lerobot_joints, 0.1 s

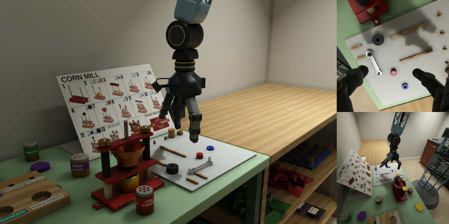R joints 33 58 6 105 -16 19 33, 613 -291 121, 0 0 -100, 68 -73 -1, 98, tips 0 -66 176, 30 122 159, 0 55 178, -30 124 157. Torso joints 811. Camera 320 546 431, 37 -89 -28, -92 -38 -1
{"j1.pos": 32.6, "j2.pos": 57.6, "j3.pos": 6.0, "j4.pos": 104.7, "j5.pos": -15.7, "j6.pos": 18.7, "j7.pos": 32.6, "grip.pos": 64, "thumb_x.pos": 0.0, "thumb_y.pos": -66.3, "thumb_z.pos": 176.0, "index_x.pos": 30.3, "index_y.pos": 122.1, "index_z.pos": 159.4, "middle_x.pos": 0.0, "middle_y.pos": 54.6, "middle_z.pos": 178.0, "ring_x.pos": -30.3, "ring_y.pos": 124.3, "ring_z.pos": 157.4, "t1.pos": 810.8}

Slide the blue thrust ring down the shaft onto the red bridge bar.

{"j1.pos": 36.7, "j2.pos": 60.2, "j3.pos": 6.1, "j4.pos": 102.6, "j5.pos": -17.0, "j6.pos": 18.3, "j7.pos": 28.8, "grip.pos": 52, "thumb_x.pos": 0.0, "thumb_y.pos": -57.3, "thumb_z.pos": 176.0, "index_x.pos": 30.3, "index_y.pos": 125.7, "index_z.pos": 155.9, "middle_x.pos": 0.0, "middle_y.pos": 43.5, "middle_z.pos": 173.0, "ring_x.pos": -30.3, "ring_y.pos": 124.7, "ring_z.pos": 157.0, "t1.pos": 810.8}
